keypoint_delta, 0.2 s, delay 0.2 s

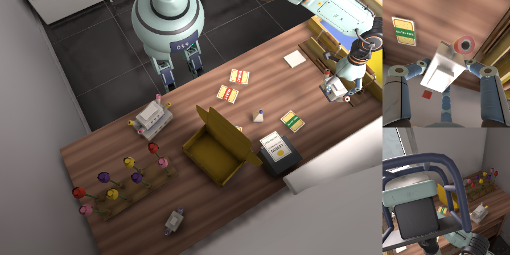R 528 861 486, 5 99 -13, 94 0 35, 59, tips 0 -42 147, 30 18 146, -31 18 146. Base. Camera 1007, -3 93 36, 100 3 0

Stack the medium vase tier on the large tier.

R499499500515500505486500494t500525493i487484494m517480492 B499477500
